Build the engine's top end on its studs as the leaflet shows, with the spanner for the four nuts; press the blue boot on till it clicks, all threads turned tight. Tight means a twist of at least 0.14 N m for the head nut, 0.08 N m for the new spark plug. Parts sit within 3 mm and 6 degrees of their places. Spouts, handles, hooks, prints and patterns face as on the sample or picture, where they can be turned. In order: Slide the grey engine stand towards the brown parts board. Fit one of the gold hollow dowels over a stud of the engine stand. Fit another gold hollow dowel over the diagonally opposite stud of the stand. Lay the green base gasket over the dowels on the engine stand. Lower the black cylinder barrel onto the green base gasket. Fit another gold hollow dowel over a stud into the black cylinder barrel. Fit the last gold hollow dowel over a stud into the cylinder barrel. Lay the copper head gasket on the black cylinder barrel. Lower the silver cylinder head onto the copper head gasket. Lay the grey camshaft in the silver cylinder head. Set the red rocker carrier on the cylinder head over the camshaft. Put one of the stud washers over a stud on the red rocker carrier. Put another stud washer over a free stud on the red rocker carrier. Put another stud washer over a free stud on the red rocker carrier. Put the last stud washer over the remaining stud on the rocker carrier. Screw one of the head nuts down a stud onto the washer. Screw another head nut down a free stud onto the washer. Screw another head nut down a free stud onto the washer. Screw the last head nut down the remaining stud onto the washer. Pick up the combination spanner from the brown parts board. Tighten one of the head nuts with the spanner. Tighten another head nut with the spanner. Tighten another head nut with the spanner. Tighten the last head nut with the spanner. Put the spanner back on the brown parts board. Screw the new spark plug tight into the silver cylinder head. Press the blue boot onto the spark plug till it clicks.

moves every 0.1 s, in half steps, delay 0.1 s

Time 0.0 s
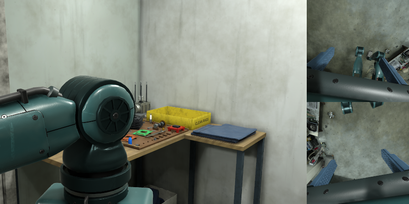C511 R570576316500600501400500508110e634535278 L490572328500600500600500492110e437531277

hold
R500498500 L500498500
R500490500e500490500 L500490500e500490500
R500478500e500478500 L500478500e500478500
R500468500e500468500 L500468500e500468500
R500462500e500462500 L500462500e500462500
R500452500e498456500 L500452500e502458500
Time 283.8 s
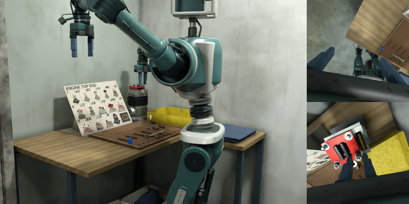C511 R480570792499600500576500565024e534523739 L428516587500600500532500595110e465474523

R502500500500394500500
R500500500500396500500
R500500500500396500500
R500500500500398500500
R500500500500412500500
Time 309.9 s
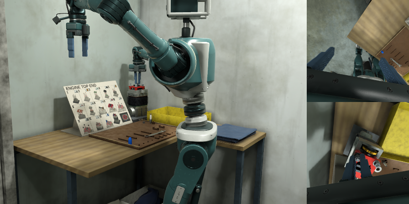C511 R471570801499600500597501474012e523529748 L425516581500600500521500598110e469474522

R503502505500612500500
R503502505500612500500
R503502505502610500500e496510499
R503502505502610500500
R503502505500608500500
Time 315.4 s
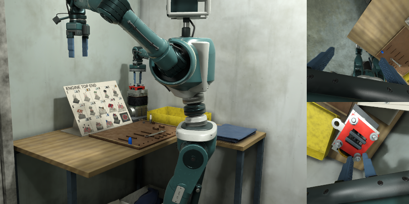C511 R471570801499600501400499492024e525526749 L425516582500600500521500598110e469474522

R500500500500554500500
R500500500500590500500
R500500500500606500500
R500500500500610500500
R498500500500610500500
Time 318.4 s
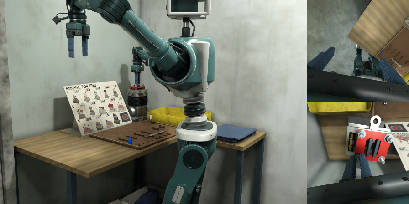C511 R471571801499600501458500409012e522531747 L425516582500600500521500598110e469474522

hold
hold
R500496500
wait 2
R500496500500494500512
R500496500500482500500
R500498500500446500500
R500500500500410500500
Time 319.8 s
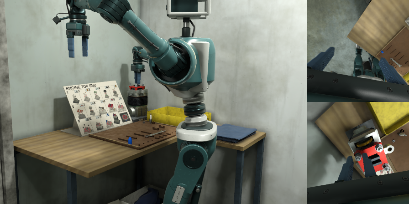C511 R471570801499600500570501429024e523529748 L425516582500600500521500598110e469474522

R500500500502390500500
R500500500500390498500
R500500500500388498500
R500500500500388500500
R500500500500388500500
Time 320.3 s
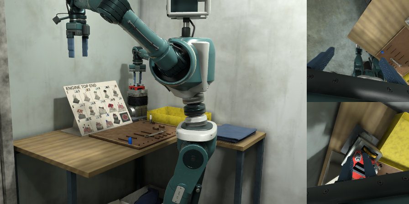C511 R471570801499600500599501513024e523528748 L425516582500600500521500598110e469474522

R500500500500390500500
R500500500500390500500
R500500500500390500500
R500498500500390500500
R500500500500388500500
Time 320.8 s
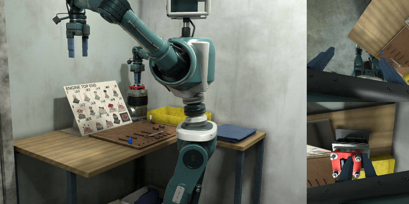C511 R471570801499600500540500591024e524527748 L425516582500600500521500598110e469474522

R500500500500388500500
R500500500502390500500
R500500500502390500500
R502500500500388498500
R500500500500388498500
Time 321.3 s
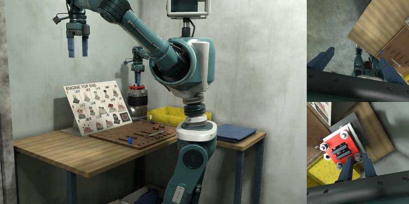C511 R471570801499600501434499575024e525526748 L425516582500600500521500598110e469474522

R498500500500390500500
R500500500500392500500
R500500500500406500500
R500500500500428500500
R500500500500460500500
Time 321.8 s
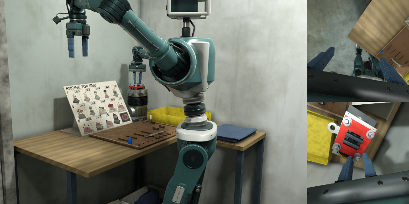C511 R471570801499600501400499496024e525525749 L425516582500600500521500598110e469474522

hold
hold
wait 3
R500502500
hold
hold
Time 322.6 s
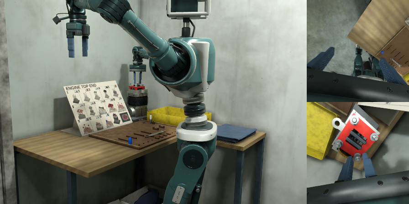C511 R471570801499600501400499491024e525525749 L425516582500600500521500598110e469474522

hold
R500500500500506500476
R500500500500518500500
R500500500500552500500
R500500500500590500500e494508499
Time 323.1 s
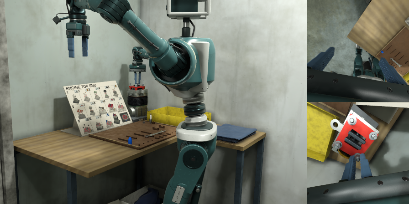C511 R471570801499600501400499509012e525526749 L425516582500600500521500598110e469474522

R500500500498608500500
R498500500500610500500
R498500500500610502500
R498500500500610502500
R498500500500612502500
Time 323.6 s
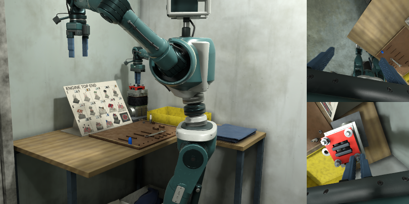C511 R471570801499600500455499589012e524527748 L426516582500600500521500598110e469474522

R498500500500612502500
R498500500500610502500
R498500500500610502500
R498500502500610502500
R498500502500610502500
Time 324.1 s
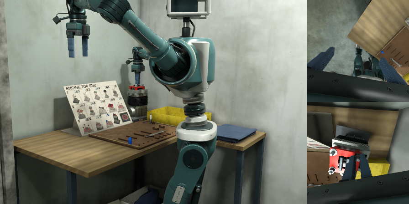C511 R471570801499600500553500585012e524528748 L426516582500600500521500598110e469474522

R498500502500612502500
R498500502500612502500
R498500502500610502500
R498500502502610502500
R498500502502612502500
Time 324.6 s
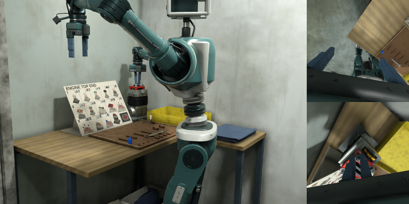C511 R471570801499600500600501509012e523528748 L425516582500600500521500598110e469474522

R500500502500612502500
R500500502500610502500
R500500502500610502500e494510499
R500500502500612500500
R500500502500612500500
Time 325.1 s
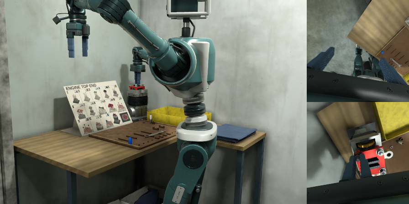C511 R471570801499600500551501414012e523530747 L425516582500600500521500598110e469474522

R500500502500612502500
R500498502500608502500
R500498502500592500500
R500498502502570500500
R500498500502540500500
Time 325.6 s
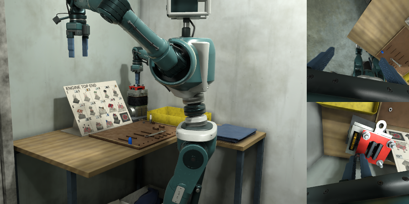C511 R471571801499600501466500406012e522531747 L425516582500600500521500598110e469474522

R500498500500516500500
hold
hold
R500498500500492500512
R500498500500480500500
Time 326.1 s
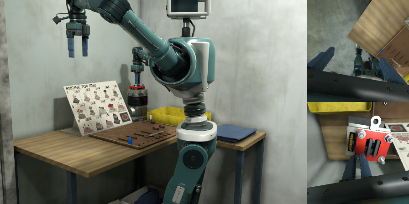C511 R471571801499600500461500408013e522531747 L425516582500600500521500598110e469474522

R500498500500446500500
R500502500500410500500
R500502500500392500500
R500500500502390500500
R502500500502390500500
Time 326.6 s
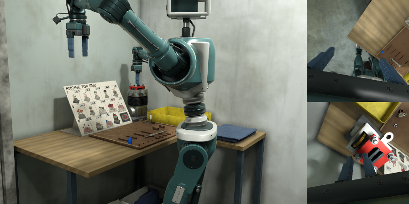C511 R471570801498600501536501407024e523530748 L425516582500600500521500598110e469474522

R502500500500390498500
R500500500500388498500
R498500500500388500500
R500500500500388500500
R500500500500390500500
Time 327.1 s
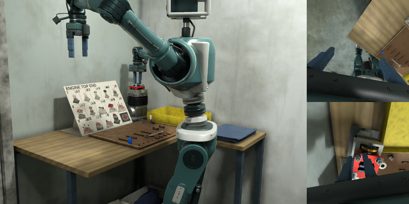C511 R471570801498600500599502483024e524529748 L425516582500600500521500598110e469474522

R500500500502390498500
R500500500502390498500
R500500500500388500500
R500500500500388500500
R500498500500388500500
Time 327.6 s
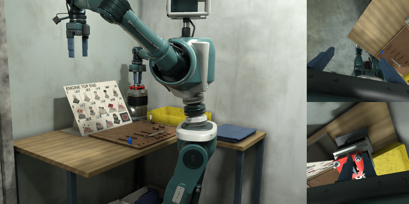C511 R471570801498600501573501569024e524528748 L425516582500600500521500598110e469474522

R504500499500388498500
R502500500500390498500
R500500500500390498500
R498500500500388500500
R500500500500388500500
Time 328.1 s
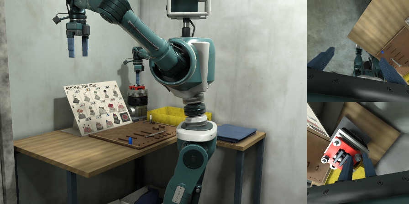C511 R471570801499600500479499598024e524527748 L425516582500600500521500598110e469474522

R500500500500388500500
R500500500500390500500
R500500500500390498500
R500500500500392498500
R500500500500406500500
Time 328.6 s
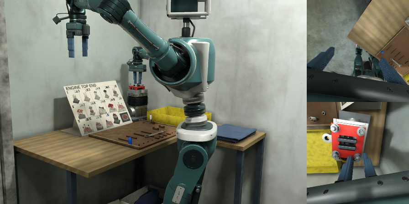C511 R471570801499600501405499532024e525526748 L425516582500600500521500598110e469474522

R500500500500428500500
R500500500500460500500
R498500500500486500500
R500500500
hold
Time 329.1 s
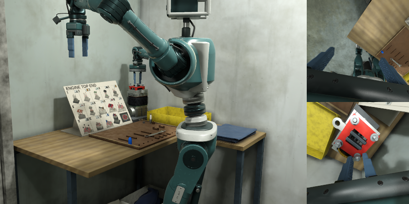C511 R471570801499600501401499489024e525526748 L425516582500600500521500598110e469474522

R500500500500502500476
R500500500500506500500
R500500500500518500500
R500500500500554500500
R500500500500590500500
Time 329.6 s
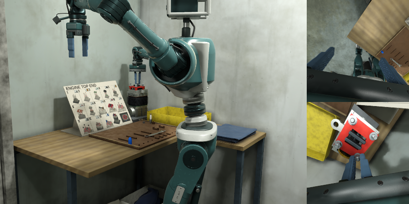C511 R471570801499600501400499508012e525526748 L425516582500600500521500598110e469474522

R500500500500606500500
R498500500500610502500
R498500500500612502500
R498500500500612502500
R498500500500612502500
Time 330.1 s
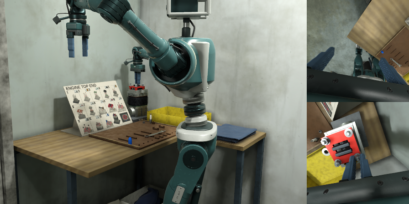C511 R471570801499600500454499589012e524526748 L426516582500600500521500598110e469474522

R498500500500610500500e497510495
R498500500500610500500
R498500500500612502500
R498500500500612502500
R498500500500612502500
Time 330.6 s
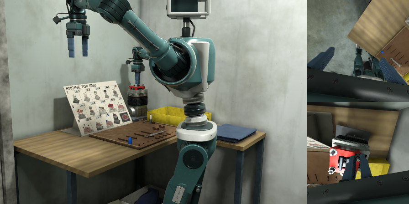C511 R471570801499600500544500590012e524528748 L425516582500600500521500598110e469474522

R498500500500612500500
R498500500500612500500
R498500502500610502500
R498500502500610502500
R498500502500612502500
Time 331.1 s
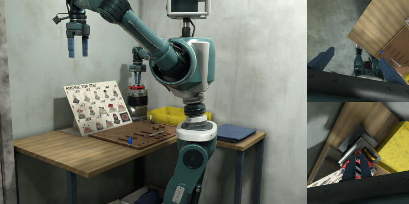C511 R471570801499600500600501499012e523529748 L425516581500600500521500598110e469474522

R498500502502612502500
R498500502502612500500
R500500502500612502500
R500500502500612502500
R500500500500612502500
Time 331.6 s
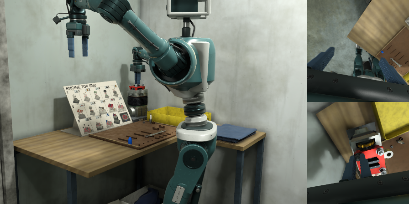C511 R471570801499600500559501419012e523529748 L425516582500600500521500598110e469474522

R500500500500610500500
R500500500500608500500
R500500500500594500500
R500498500500572502500
R500498500500540500500
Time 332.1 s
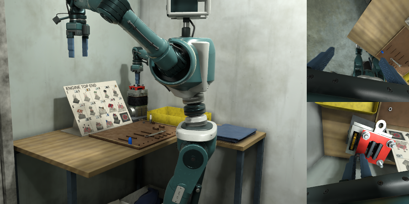C511 R471570801499600501464500407012e523530747 L425516582500600500521500598110e469474522

R500498500500514500500
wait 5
R500496500
hold
hold
R500496500502494500512
R500496500502482500500
R500498500500448500500
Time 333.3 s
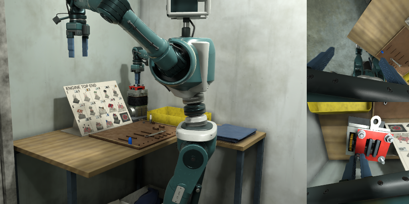C511 R471570801499600501462501408020e523530748 L425516582500600500521500598110e469474522

R500502500500416500500
R500502500500400498500
R500500500500396498500
R500498500500394500500
R500500500500394500500
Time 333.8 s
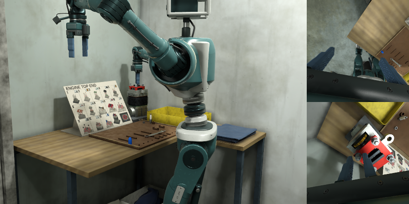C511 R471570801499600501541501409024e523529748 L425516582500600500521500598110e469474522

R500500500500394498500e496504497
R500500500500396498500
R500502498500396500500
R502500500500394500500
R502500500500394500500
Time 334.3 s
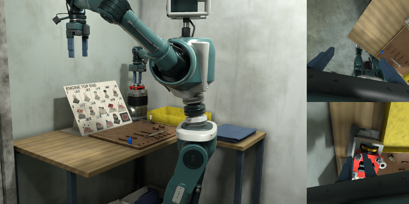C511 R471570801499600500596501473024e523529748 L425516582500600500521500598110e469474522

R500500500500394500500
R498500500500394500500
R498500500502394500500
R500500500502396500500
R502500500500396498500
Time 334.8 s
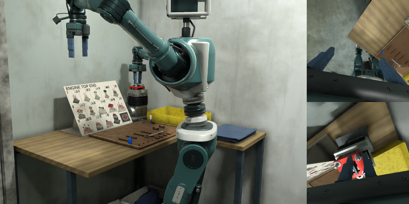C511 R471570801499600500576501565024e524528748 L425516582500600500521500598110e469474522

R500500500500394498500
R498500500500394500500
R500500500500394500500
R502498500500398500500
R500500500500412500500
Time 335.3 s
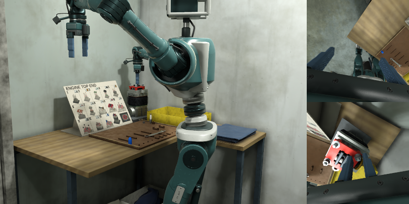C511 R471570801499600500479499598024e524527748 L425516582500600500521500598110e469474522

R500500500500432500500
R500500500500462500500
hold
R500500500500498500500
hold
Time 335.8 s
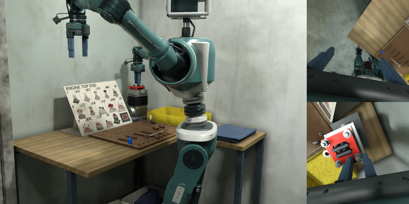C511 R471570801499600500442499581024e525527748 L425516582500600500521500598110e469474522

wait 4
R498502500
hold
hold
hold
R502500500500506500476
R502500500500518500500
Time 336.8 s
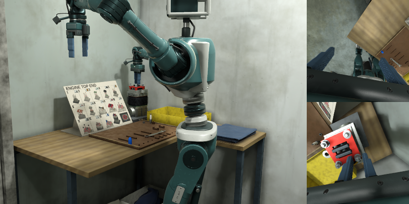C511 R471570801499600500442499582024e524527748 L425516582500600500521500598110e469474522

R500500500500550500500
R500500500500582500500
R500500500500598500500
R500500500500602500500
R498500500500602500500
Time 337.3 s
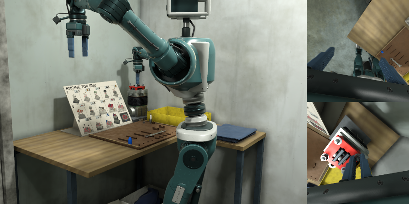C511 R471570801499600501492499600012e524527748 L425516582500600500521500598110e469474522

R498500500500600500500
R498500500500600502500
R500500500500602502500
R498500500500602502500
R498500500500602502500
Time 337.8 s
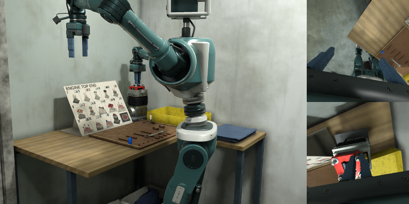C511 R471570801499600501576500565012e524528748 L425516582500600500521500598110e469474522

R498500500500602502500
R498500500500600502500
R498500500500600502500
R498500500500602502500
R498500500500602502500
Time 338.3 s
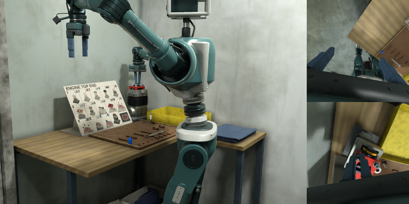C511 R471570801499600501595501468012e524529748 L425516582500600500521500598110e469474522

R498500500500602502500e492510499
R498500500500602502500
R498500500500598502500
R498498500500584502500
R498498500500566502500
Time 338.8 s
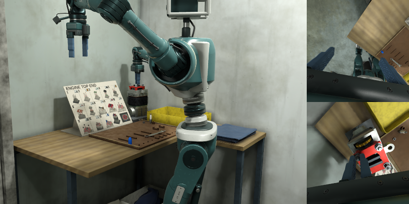C511 R471570801500600500532501405012e522530747 L425516582500600500521500598110e469474522

R498498500502538502500
hold
hold
hold
R498498500500500500518
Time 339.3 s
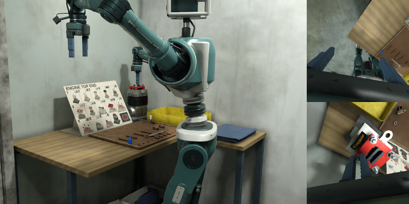C511 R471570801499600501509501400012e523531747 L425516582500600500521500598110e469474522

hold
R500498500
R500496500
R502488500
R501476492
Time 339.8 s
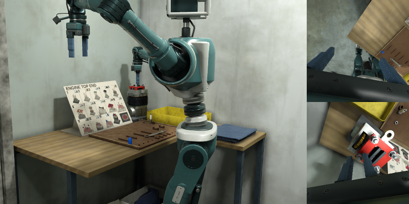C511 R471570802499600501509501400030e522530747 L425516582500600500521500598110e469474522

R514458488500492500500
R529454487500482500500
R542472479500464500500
R546492467500446500500
R543504463498436500500
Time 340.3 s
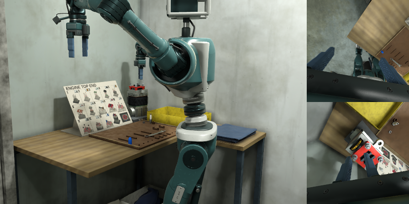C511 R479562797499600501533502406030e536529750 L425516582500600500521500598110e469474522

R537510464498434500500
R530516467498434500500
R526518466498434500500
R522520467500436500500
R518520469500436500500
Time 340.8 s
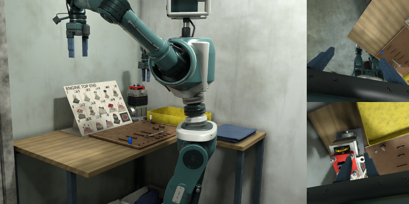C511 R487566788498600501582502442030e553521750 L425516582500600500521500598110e469474522

R515522470498436500500
R511522471498436500500
R511522473500436500500
R509522473500436500500
R507522473500436500500
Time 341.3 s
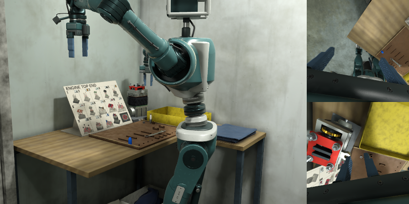C511 R490571781499600500600501493030e559514749 L425516582500600500521500598110e469474522

R505522472500436500500
R502524474500434500500
R502524476498434500500
R500526476498436500500
R500526476500436500500
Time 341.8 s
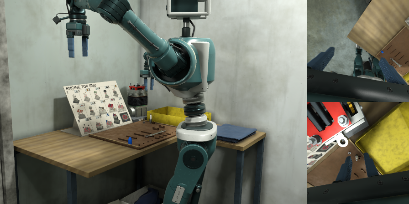C511 R491578773499600499583501556030e562510748 L425516582500600500521500598110e469474522

R498524477500436500500
R498524477500436500500
R498528477500436500500
R495528479500434500500
R495528479500434500500
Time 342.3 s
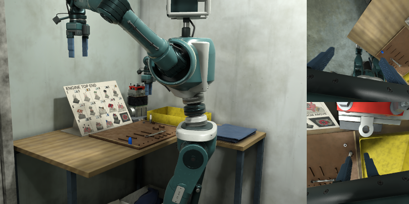C511 R491585767499600500542500591030e562510748 L425516582500600500521500598110e469474522

R494528479500436500500
R494528479500436500500
R493530481500434500500
R493532481500436500500
R493534481498436500500
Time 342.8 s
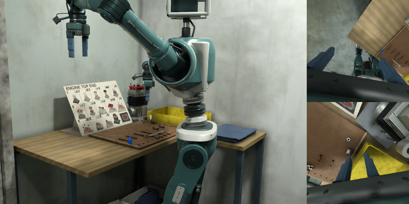C511 R489593762500600500482500598030e560513749 L425516582500600500521500598110e469474522

R493534483498436500500
R493536483500436500500
R491538482500434502500
R491540484500434502500
R493544485500438500500
